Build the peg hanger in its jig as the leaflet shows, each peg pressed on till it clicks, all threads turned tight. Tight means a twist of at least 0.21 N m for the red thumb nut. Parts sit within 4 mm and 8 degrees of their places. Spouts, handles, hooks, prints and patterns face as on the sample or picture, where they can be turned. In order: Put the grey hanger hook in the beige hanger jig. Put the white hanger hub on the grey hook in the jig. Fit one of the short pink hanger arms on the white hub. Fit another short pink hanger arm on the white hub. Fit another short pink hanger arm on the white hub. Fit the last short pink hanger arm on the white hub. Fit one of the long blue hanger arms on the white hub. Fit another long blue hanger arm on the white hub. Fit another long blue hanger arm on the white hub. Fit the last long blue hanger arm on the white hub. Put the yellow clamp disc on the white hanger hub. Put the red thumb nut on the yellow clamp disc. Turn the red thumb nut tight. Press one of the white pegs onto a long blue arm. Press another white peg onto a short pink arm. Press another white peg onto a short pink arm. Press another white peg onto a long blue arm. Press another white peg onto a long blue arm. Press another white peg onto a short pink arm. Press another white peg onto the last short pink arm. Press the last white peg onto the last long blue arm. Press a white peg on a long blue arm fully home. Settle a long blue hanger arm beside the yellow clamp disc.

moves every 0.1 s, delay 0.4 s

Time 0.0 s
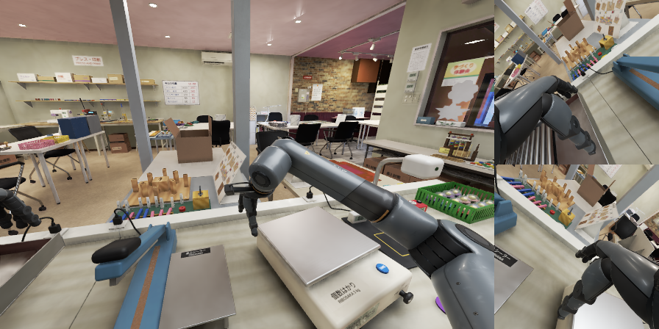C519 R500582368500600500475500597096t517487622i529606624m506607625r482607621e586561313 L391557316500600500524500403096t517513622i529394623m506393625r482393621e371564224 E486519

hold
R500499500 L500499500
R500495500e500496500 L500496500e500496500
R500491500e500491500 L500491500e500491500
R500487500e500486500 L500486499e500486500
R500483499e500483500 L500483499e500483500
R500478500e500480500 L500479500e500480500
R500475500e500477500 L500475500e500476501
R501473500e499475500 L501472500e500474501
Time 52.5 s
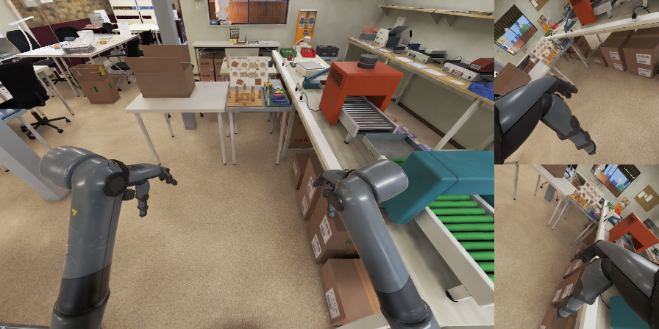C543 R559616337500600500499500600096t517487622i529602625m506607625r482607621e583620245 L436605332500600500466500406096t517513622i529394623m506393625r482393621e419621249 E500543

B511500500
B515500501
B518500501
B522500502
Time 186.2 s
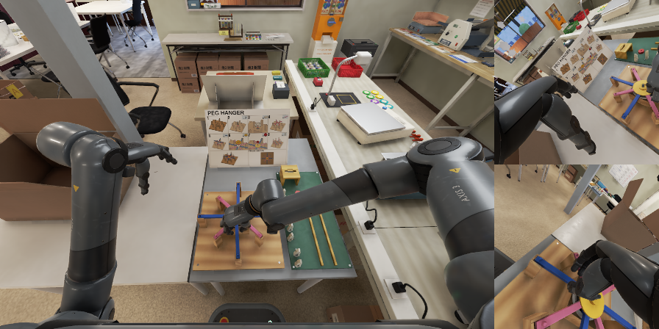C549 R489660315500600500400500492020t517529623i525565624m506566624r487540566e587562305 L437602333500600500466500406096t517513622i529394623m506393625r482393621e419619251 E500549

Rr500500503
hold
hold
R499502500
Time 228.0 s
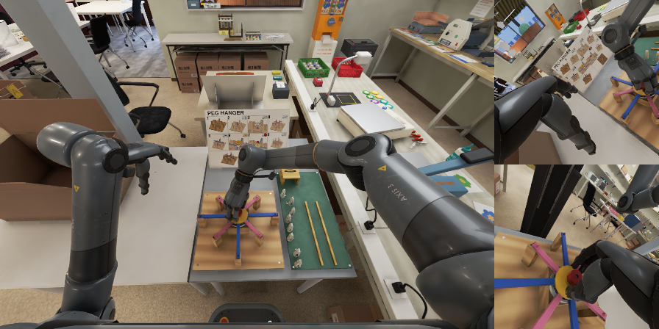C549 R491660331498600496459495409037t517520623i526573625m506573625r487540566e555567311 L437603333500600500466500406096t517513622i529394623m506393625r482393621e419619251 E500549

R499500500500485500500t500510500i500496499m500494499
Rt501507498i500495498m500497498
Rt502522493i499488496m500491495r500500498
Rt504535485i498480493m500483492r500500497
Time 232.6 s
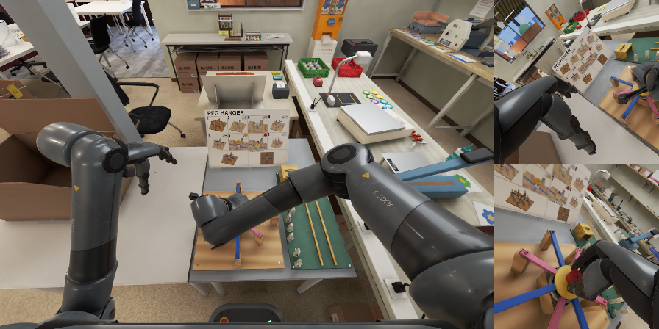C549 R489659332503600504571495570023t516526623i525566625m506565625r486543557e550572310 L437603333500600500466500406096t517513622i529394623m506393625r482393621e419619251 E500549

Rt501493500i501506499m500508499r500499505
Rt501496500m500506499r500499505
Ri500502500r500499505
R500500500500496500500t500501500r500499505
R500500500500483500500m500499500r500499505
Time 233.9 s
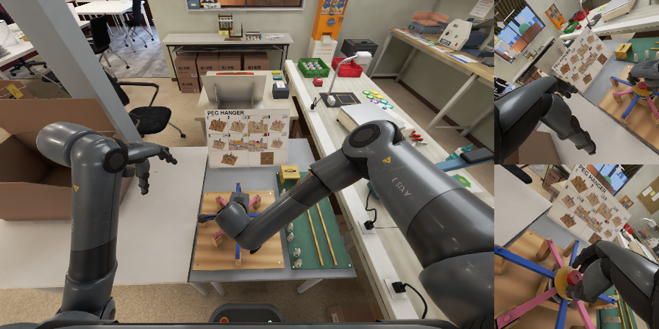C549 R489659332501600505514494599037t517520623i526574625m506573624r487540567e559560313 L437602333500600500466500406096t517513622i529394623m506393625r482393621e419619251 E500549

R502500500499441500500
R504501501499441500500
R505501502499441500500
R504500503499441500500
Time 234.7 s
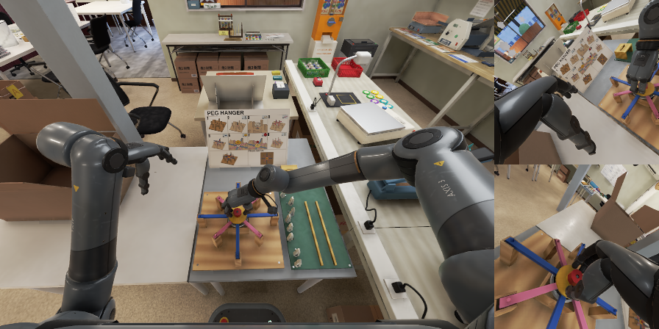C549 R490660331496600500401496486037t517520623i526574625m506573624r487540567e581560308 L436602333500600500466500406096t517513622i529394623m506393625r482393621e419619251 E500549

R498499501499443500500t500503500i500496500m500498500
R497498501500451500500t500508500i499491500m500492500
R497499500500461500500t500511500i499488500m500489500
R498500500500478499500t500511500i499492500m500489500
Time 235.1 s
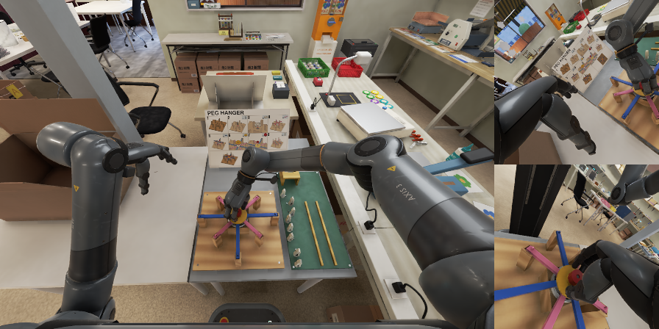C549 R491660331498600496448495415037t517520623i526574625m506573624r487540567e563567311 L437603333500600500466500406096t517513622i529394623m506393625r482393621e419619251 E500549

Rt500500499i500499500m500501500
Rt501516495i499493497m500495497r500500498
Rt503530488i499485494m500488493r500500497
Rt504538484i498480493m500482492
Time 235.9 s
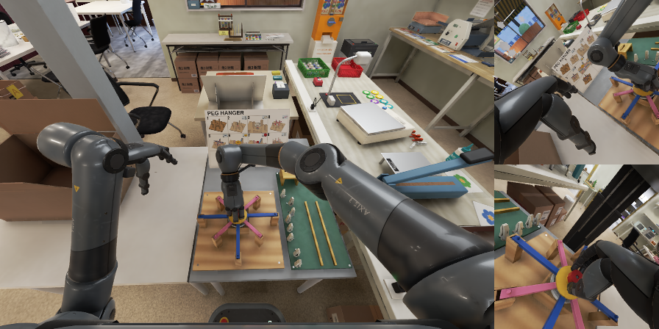C549 R490660332501600495513495401023t517527623i525565625m506567624r487540565e537571308 L436603333500600500466500406096t517513622i529394623m506393625r482393621e419619251 E500549

hold
hold
R501499500500513500500r500501497
R502499500500527501500
R503500499500538501500t504528490i499485495m500486494
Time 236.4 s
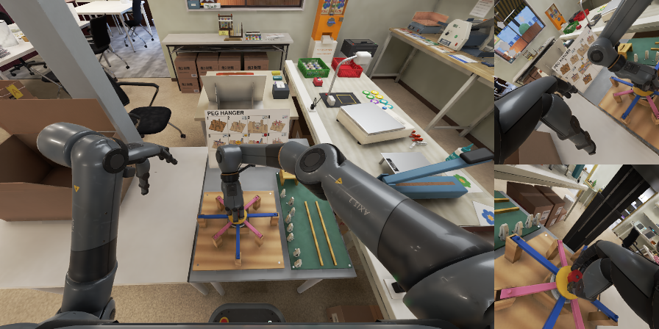C549 R490660332502600495512495401022t516527623i525565625m506567624r487540561e537571308 L437603333500600500466500406096t517513622i529394623m506393625r482393621e419619251 E500549

R502500498500545500500t505532487i499483494m500484493r500501499
R501500498500548500500t506535485i498481493m500482492e553491502
R500500498500549501500t507537484m500481492r500501499
R500500498499549501500
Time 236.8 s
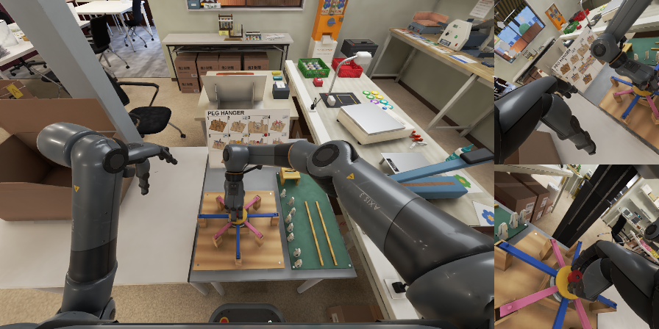C549 R491660332500600495494495400022t516527623i525565624m506567624r487541558e544570310 L437603333500600500466500406096t517513622i529394623m506393625r482393621e420619251 E500549

R500499498499549501500
R499500498500549501500
R499500498500547501500
R499499499500536500500
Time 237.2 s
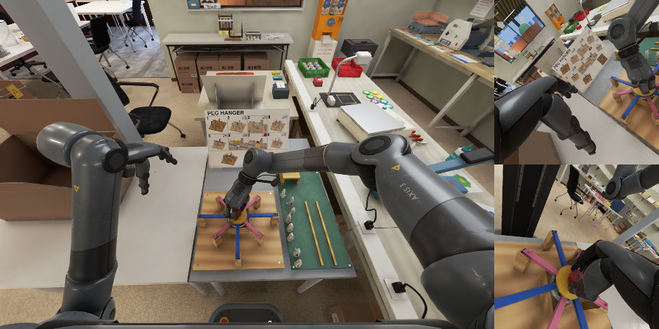C549 R491660331497600497426495433022t515528623i525565624m506567624r486542556e565566311 L437603333500600500466500406096t517513622i529394623m506393625r482393621e419619251 E500549

R499500500500524500500
R500500501500489500500t513537484m500480491
hold
hold
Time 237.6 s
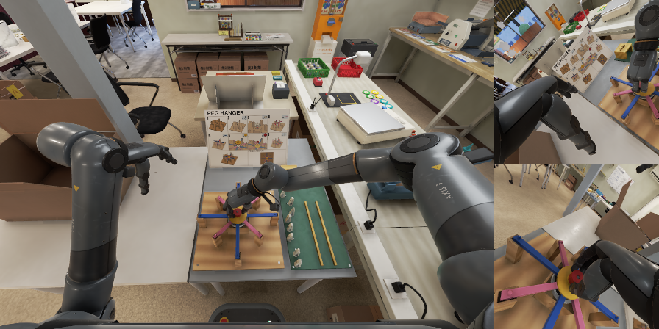C549 R490660330495600499400495494022t511528623i525564624m506567624r486543556e581562307 L436602333500600500466500406096t517513622i529394623m506393625r482393621e419619251 E500549

hold
R500500499
R500500499500503500500t511537483i498481493m500482492
R501500498500508500500
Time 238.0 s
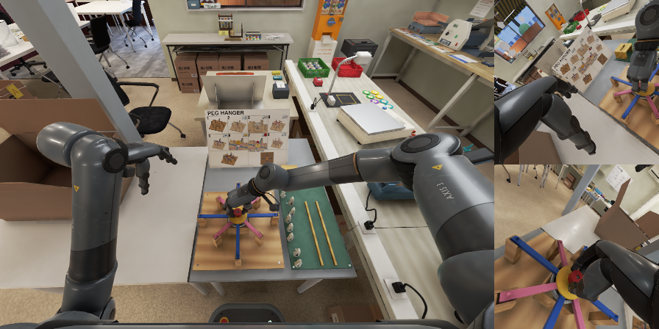C549 R490660330495600499401495489022t514527623i525564624m506566624r486543556e581562307 L437603333500600500466500406096t517513622i529394623m506393625r482393621e419619251 E500549

R501500498500513500500
R500500497500516501500
R500500497500517501500
R500500497500515500500
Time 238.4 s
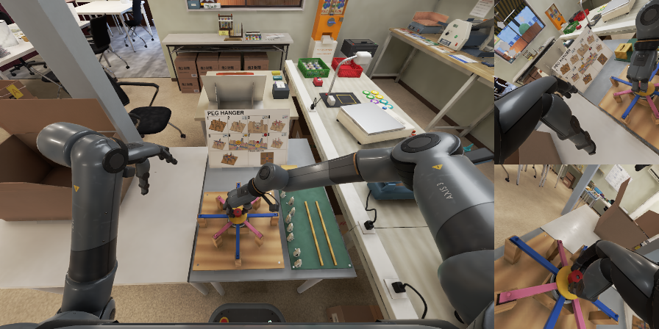C549 R490660330495600499400495492022t514527623i525565624m506566624r486543556e581562307 L437603333500600500466500406096t517513622i529394623m506393625r482393621e419619251 E500549

R499500498500511500500t514537483m500480491
R499500500500506500500t507532486i499485494m500481491
Ri499485494m500480491
Rt504533485i499484494
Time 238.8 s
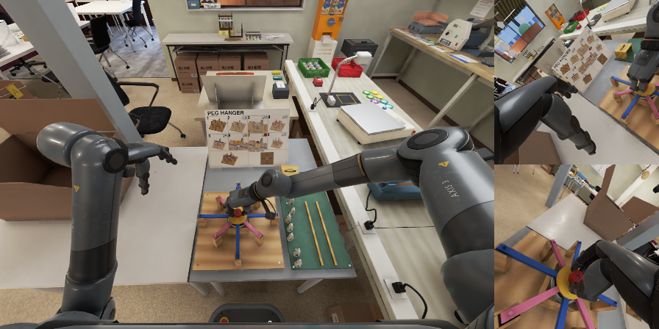C549 R490660330494600500401494513021t515528623i525564624m506567624r486543556e583559307 L436603333500600500466500406096t517513622i529394623m506393625r482393621e419619251 E500549

Rm500480491
Rt503533485i499485494
hold
hold
hold
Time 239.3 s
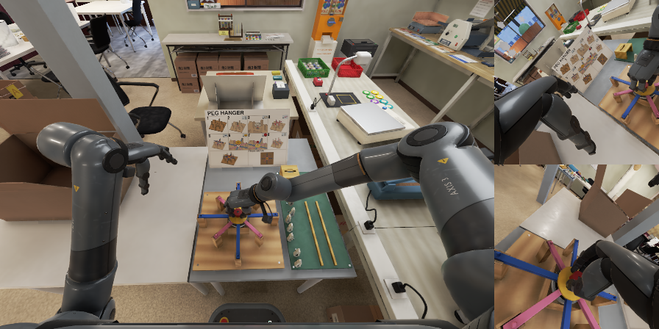C549 R490660329494600500402494520018t520530622i525561624m506567624r486543556e582557308 L437603333500600500466500406096t517513622i529394623m506393625r482393621e419619251 E500549

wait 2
R500500500500506500500t502533485
R499500500500513500500
R499500500500518500500
R498500500500521500500
R498500501500522500500i499486495m500478490
R498500501500522500500
R498501502500520500500t509534485i499489496m500477489
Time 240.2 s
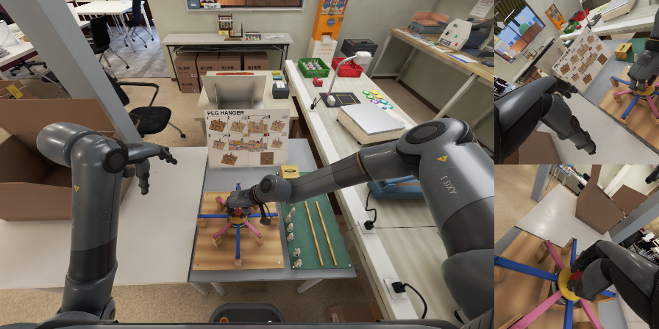C549 R490660329494600501404494528018t518530622i525561624m506567624r486543556e581555308 L436603333500600500466500406096t517513622i529394623m506393625r482393621e419619251 E500549

R499501502500516499500t507533485i499491497m500474488
R501501502500509499500t503527488i499493497
Rt501526488m500481493
R504502501500501500500t500525488i499488496m500483494
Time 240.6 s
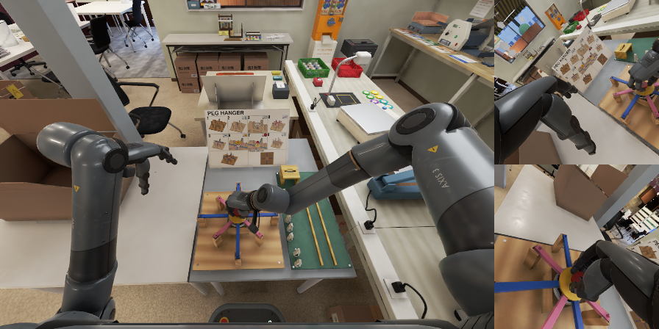C549 R489660329495600502417494555013t516532622i524555622m506568624r486543556e575550311 L437603333500600500466500406096t517513622i529394623m506393625r482393621e419619251 E500549

R505502500t500525487 L503499500
Rt500523489e500500500
Rt499517492i499490496m500486494
Rt498511496i499493498m500489496r500501500
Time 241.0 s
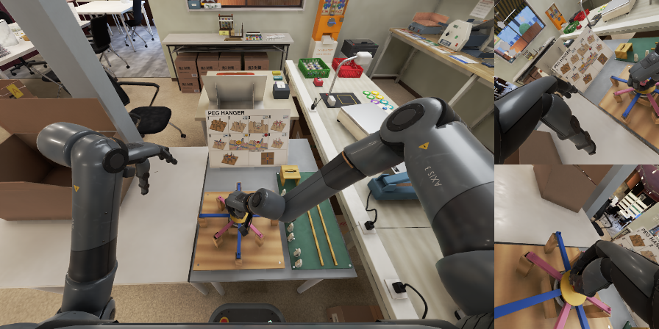C549 R488659329496600503426495567000t521542620i524553621m506560622r486543556e572549312 L437603333500600500466500406096t517513622i529394623m506393625r482393621e420619251 E500549

R506503501500502499500t497507498i500496499m500491498
R509503504500513499500t497501500i500501500m500496499r500499502e500504500
R513504506500526499500t496497501i500503500m500496499r500497506e499510500
R512504506499532498500t495492502i501506501m500498500r500498506
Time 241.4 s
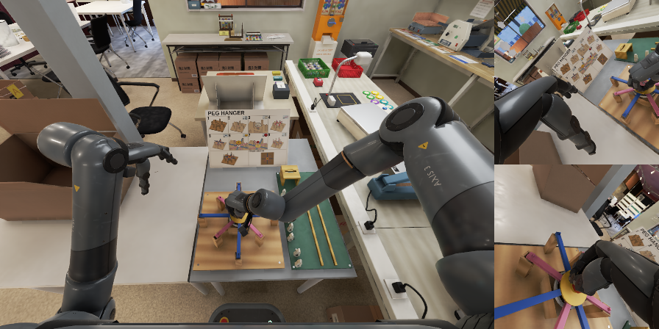C549 R488659330495600503426494567000t521543620i524553623m506560623r486543556e572549312 L437603333500600500466500406096t517513622i529394623m506393625r482393621e420619251 E500549

R512505505500532498500t495491502m500496499r500498507
R512506504500521499500t494491502m500493498r500500506
Rt492494501m500491497
R508504501500502499500t491497500m500489496r500500502
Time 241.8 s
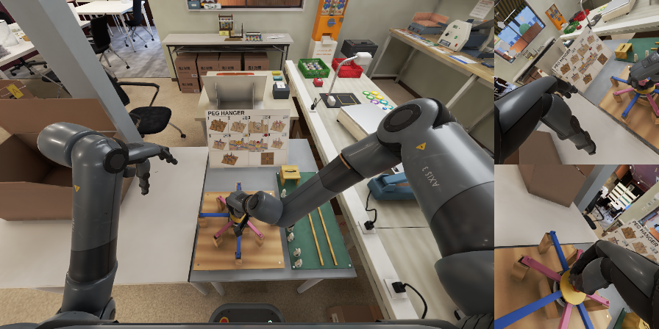C549 R489659330496600504440494579002t522542621i524555623m506564625r487542558e572550312 L437603334500600500466500406096t517513622i529394623m506393625r482393621e420619251 E500549

Rt494507498i500497499m500491496
R506503501t497518494i499493498m500488495r500500497 L501500500
Rt499529489i499488496m500483493
R506503501500501500500t501539481i499482493m500476489r500500497
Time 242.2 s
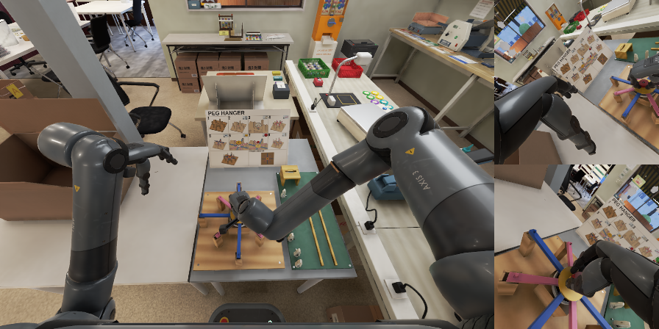C549 R490660331497600505465495594016t522531624i525560624m506567627r487540566e569553312 L437603333500600500466500406096t517513622i529394623m506393625r482393621e420619251 E500549

R504503501500506500500t501538481r500500497
R503503502500513499500t501536482r500500497e491507501
R503503502499519499500t498527488i499487495m500479491r500500497
R503503503499522499500t498521491i499492496m500482492r500500497
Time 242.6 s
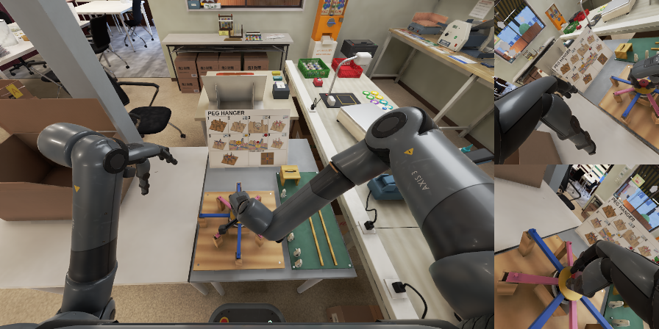C549 R490660331498600505466495594014t522533624i525560624m506567626r487540564e568553313 L437603333500600500466500406096t517513622i529394623m506393625r482393621e420619251 E500549

R504503503500524499500t498518493i500495498m500484494e487513500
R505503503500525499500t499515495i500499500m500486495r500501497e485512500
R505503503500525499500t500515495i500501501
R505504503500525499500t502516495
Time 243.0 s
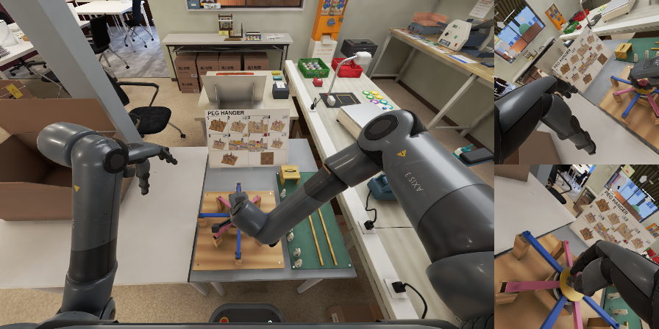C549 R489659331499600505481495598009t522536623i524556623m506567626r487540561e565556313 L437603333500600500466500406096t517513622i529394623m506393625r482393621e420619251 E500549

R506504502499525500500t498508497i500501500m500489496r500501498
R507503500499525500500t497500499i500502500m500493497
R507503499499522499500t497499500i500502500m500494498r500501499e490512497
R506503497499517499500t497500500i500501500m500494498r500501501
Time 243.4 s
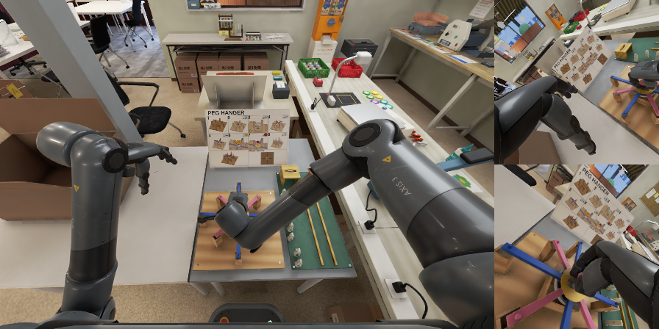C549 R488659332501600505515495599006t520538622i524554623m506567626r487541558e559561313 L437602333500600500466500406096t517513622i529394623m506393625r482393621e420619251 E500549

R505502497500510500500t496508497i500497499m500490496r500500502
Rt497517493i499493497m500486494
Rt498521491i499491497m500484493
Rt498518492r500500499
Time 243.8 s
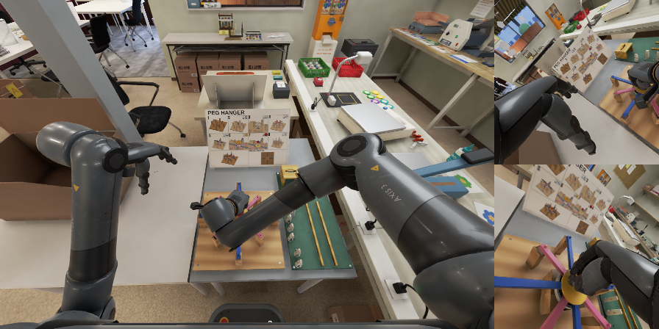C549 R488659333502600505544495590004t522540621i524556623m506565625r486542556e555567311 L437603333500600500466500406096t517513622i529394623m506393625r482393621e420619251 E500549

Rt498515494i499494498m500488495
Rt497511496i500494498m500490496r500501499
R502502495t496504498i500497499m500493497r500501499
R501502498t495500500i500499500m500495498
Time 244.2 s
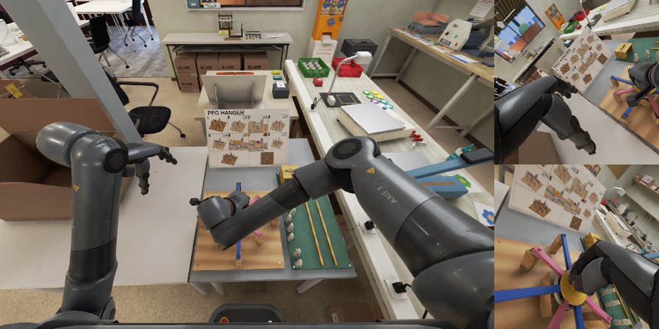C549 R489660334503600505555494583000t522543621i524555622m506562624r487542558e553568311 L437603333500600500466500406096t517513622i529394623m506393625r482393621e420619251 E500549

R499502500t495499500i500500501
R496502501t495494502i500505501m500500499r500499502
R494502500t495484502i501513501m500509500r500499505
R494501499t496477502i502518500m500515500r500497508
R495501498t497477501i501515500m500514500r500499506
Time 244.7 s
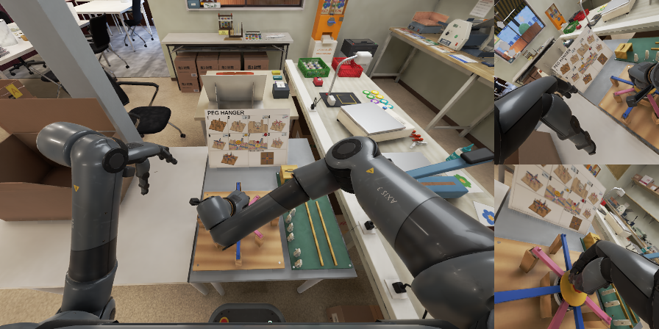C549 R489660334503600505555494583000t522543621i524556623m506561624r486543556e553568311 L437603333500600500466500406096t517513622i529394623m506393625r482393621e420619251 E500549

R498500498t499484500i501509500m500508500r500499505
R499500498t500494500r500500504
Rt500499500
hold
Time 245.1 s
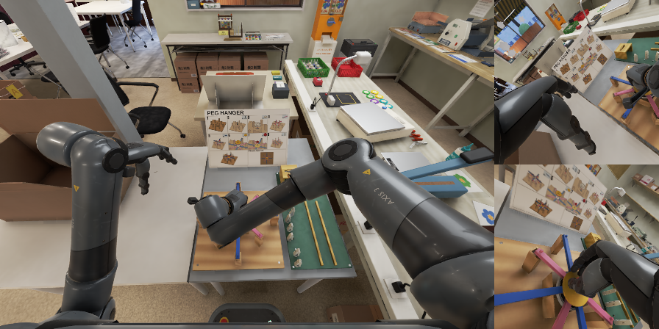C549 R486660335503600504555495583021t518530623i525567625m506568624r487542561e551569311 L437602333500600500466500406096t517513622i529394623m506393625r482393621e419619251 E500549

hold
Rt500501500
hold
hold
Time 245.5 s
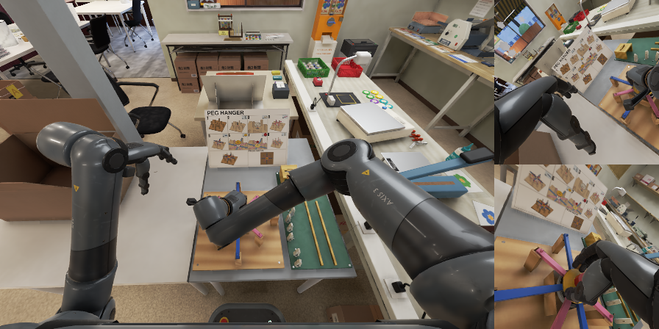C549 R486660334503600504555495583043t517516623i526576625m506576624r487541567e550569311 L437602333500600500466500406096t517513622i529394623m506393625r482393621e419619251 E500549

hold
R504499497
R507498495500498500500
R509497494500492500500
R508497494500483500500e515485504
R506499496500471500500e517477505
R503500498500461500500e522474504
R501500499499454501500
